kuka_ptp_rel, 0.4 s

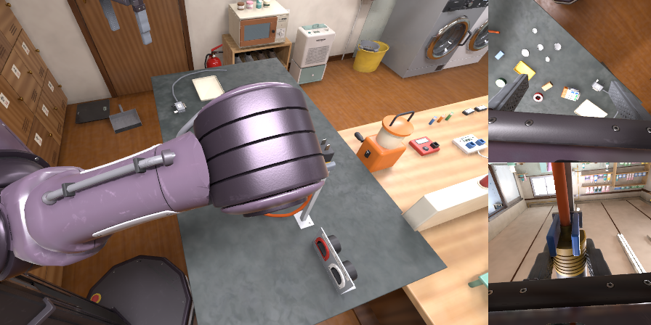R joints -43 134 -1 122 -4 -94 153, 531 -458 332, 76 -64 12, 64 77 0, 39. L joints 155 8 -133 85 -74 66 151, 478 82 492, 0 0 -100, 0 100 0, 110. Torso joints 830. Base. Camera 112 -508 771, 53 34 -78, 57 -82 3

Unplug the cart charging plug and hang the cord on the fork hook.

R: PTP_REL {A1 -0.62, A2 0.14, A3 0.12, A4 -0.32, A5 0.18, A6 -0.03, A7 0.16}
R: GRIP(29.6)
L: PTP_REL {A1 -0.04, A2 -0.07, A3 -0.03, A4 -0.08, A5 0.01, A6 0.02, A7 -0.02}
